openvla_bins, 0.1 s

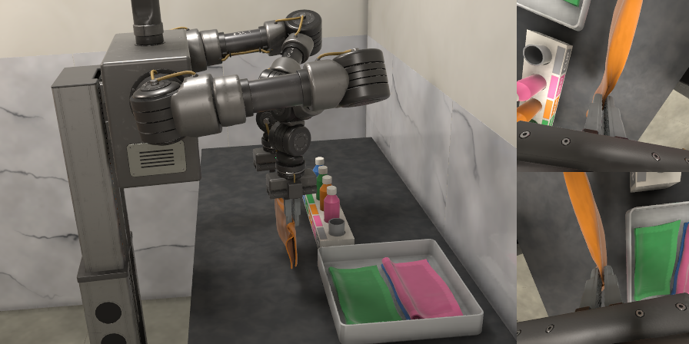R 81 116 1477, 5 92 38, 98 -12 15, 6. L 50 52 1637, 5 92 38, -98 12 -16, 5. Base. Camera 855, -5 -92 -38

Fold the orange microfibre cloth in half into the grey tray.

128 128 128 128 128 128 16 127 128 128 127 128 128 0 128 128 118
